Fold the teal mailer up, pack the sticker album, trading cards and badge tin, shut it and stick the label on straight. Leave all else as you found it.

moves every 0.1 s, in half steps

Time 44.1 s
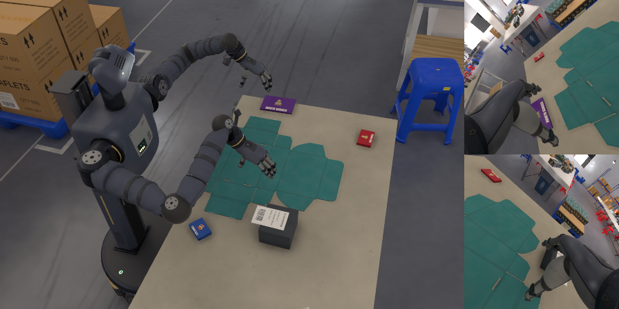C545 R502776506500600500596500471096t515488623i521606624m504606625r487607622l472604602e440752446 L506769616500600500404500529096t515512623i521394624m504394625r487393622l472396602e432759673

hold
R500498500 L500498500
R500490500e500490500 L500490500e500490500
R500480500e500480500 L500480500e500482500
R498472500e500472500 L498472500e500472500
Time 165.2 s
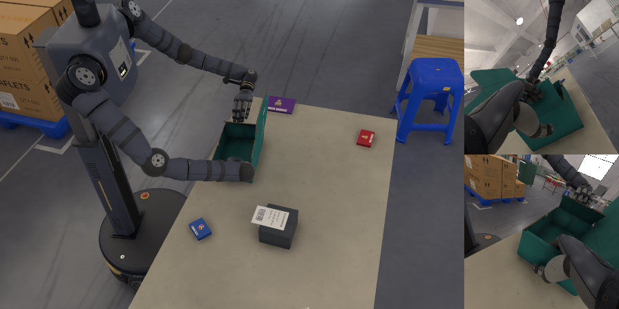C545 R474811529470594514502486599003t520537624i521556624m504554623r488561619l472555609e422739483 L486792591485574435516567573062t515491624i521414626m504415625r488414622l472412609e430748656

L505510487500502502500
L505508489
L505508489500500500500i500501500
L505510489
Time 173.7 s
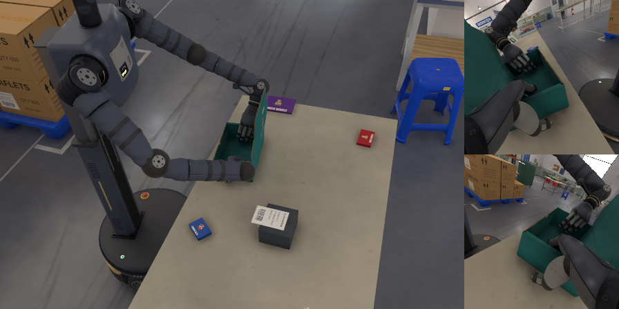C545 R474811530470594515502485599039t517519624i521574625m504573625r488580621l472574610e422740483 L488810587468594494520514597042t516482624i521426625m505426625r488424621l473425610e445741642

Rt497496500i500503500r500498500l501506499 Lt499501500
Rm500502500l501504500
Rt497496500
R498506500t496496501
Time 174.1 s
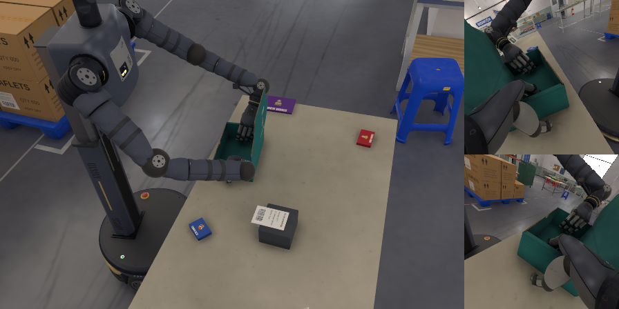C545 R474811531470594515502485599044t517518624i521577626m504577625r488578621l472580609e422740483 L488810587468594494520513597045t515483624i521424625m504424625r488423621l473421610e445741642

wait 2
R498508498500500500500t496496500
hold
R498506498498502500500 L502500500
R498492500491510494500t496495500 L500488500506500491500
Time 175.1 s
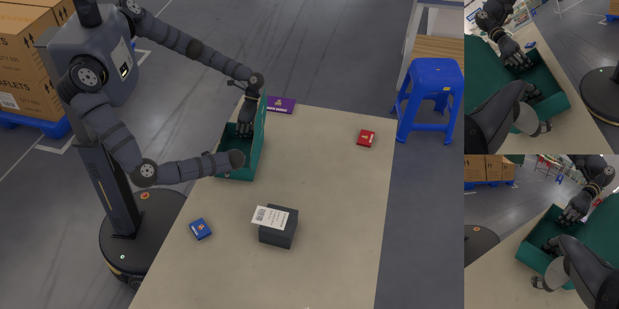C545 R474804530482598505516498599048t513514624i521577625m504577625r488578621l473580609e414738470 L488803587483598502523502597045t515483624i521424625m505424625r488423621l473421610e442740652

R495444503488516481500t502502500 L498448500505502479500
R498426502494510480500t501501500 L498430500497500479500
R498416500501504480500 L496420501492500482500
R496444499 L495446503494500490500
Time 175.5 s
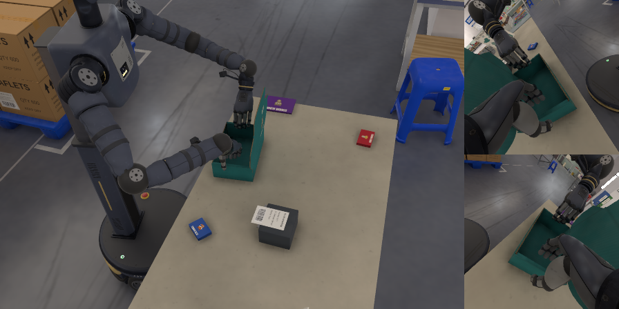C545 R474789530497600501524500597046t515516624i521577625m504577625r488578621l473580609e409732460 L488789587498600501523499597045t515483624i521424625m505424625r488423621l473421610e440737662

R498482500501500496500 L498480502497500497500
hold
hold
hold
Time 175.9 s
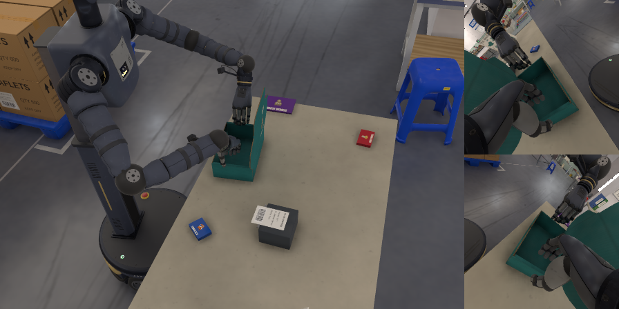C545 R474786530499600501524499597046t515516624i521577625m504577625r488578621l473580609e408731459 L488786587500600500523500597045t515483624i521424625m505424625r488423621l473421610e439737664

R498500502
L496498499
R498500502 L496498501
L496498501
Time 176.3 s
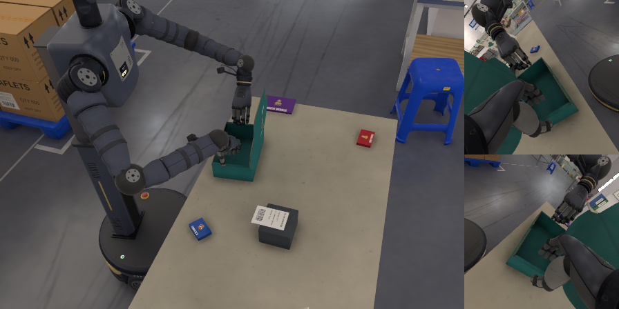C545 R473786530499600501524499597046t515516624i521577625m504577625r488578621l473580609e408731459 L487786587500600500523500597045t515483624i521424625m505424625r488423621l473421610e439737664

hold
hold
hold
Lt500501500i500498500m500499500
Lt500507502i500491502m500495501r500506499l500501500
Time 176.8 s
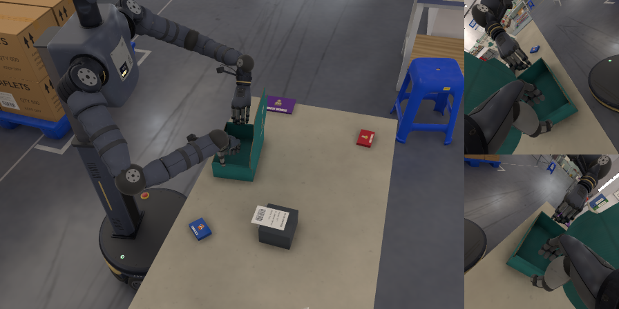C545 R473786530499600501524499597046t515516624i521577625m504577625r488578621l473580609e408731459 L487786588500600500523500597046t515484624i521423625m504423625r488423621l473421610e439737664

Lt500517502i501483502m500485502r501522488l502516497
Lt500524499i502476499m501477501r502537464l505533483
Lt500521497i502483498m502476499r502530455l506538462
Li502488497r501513462l503523456
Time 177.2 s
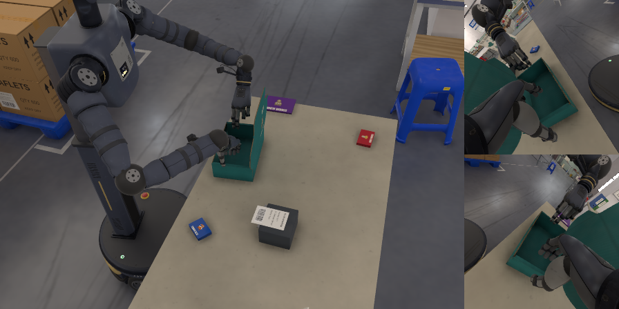C545 R473786530499600501524499597046t515516624i521577625m504577625r488578621l473580609e408731459 L487786588500600500523500597095t515508624i523398625m506398626r490460581l478459583e439737664

Lr501502481l501508471
hold
Lt500501500m500499500r500500498l501500498
Lr500500498l501500498
Lr500500498
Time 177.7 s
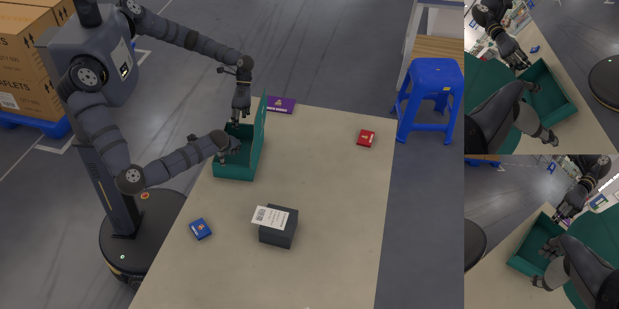C545 R473786530499600501524499597046t515516624i521577625m504577625r488578621l473580609e408731459 L487786588500600500523500597096t515512623i524394624m506394625r490460569l479462563e439737664

R500498500 Lr500500498l500500498
R500482500 Lr500500498
R500458500 Ll500500499
R500444500 Ll500499499
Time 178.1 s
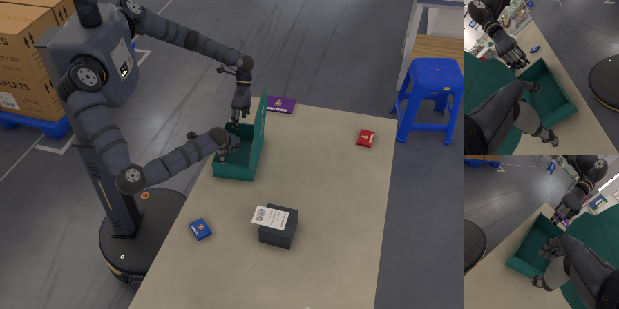C545 R473782530499600501524499597046t515516624i521577625m504577625r488578621l473580609e409730458 L487786588500600500523500597096t515512623i524394624m506394625r490460567l479462561e439737664

R498442502
R500460500 Ll500499499
R500484500
hold
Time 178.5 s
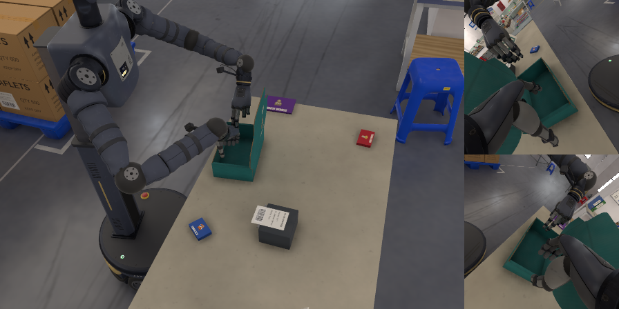C545 R473774530499600501524499597046t515516624i521577625m504577625r488578621l473580609e410727456 L487786588500600500523500597096t515512623i524394624m506394625r490460566l478461560e439737664

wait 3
R500500500
R502500498
hold
R500500500
